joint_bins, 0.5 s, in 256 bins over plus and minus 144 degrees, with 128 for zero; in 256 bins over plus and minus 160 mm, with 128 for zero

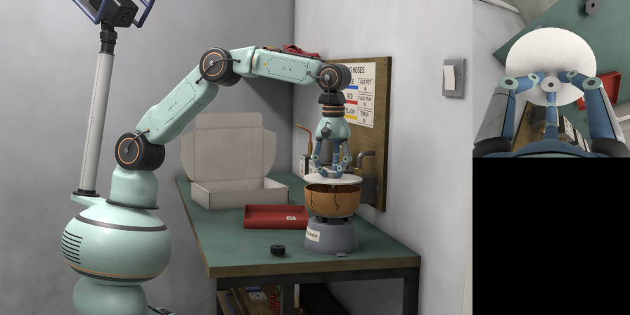R joints 71 36 61 11 79 -160, 209 -565 210, 1 0 -100, 5 100 0, 26, tips 0 -20 146, 18 10 146, -18 11 146. Torso joints 161. Base. Camera -1019 -1563 477, 66 74 -15, 75 -66 0

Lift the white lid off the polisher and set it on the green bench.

129 123 129 128 132 129 19 128 128 128 128 128 128 128 128 128 128 128 128 128
